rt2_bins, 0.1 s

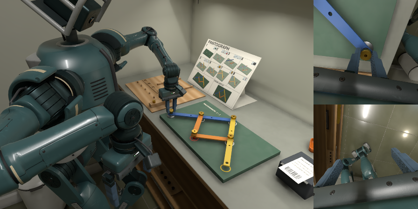R 311 -313 231, -1 0 -100, -38 -92 0, 110. L 304 291 60, 0 0 -100, -81 -58 0, 24. Base. Camera 466 -663 676, -20 83 -52, 97 22 -3

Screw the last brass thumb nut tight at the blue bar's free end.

0 128 128 128 128 128 128 0 128 128 128 129 129 82 255 128 128 128
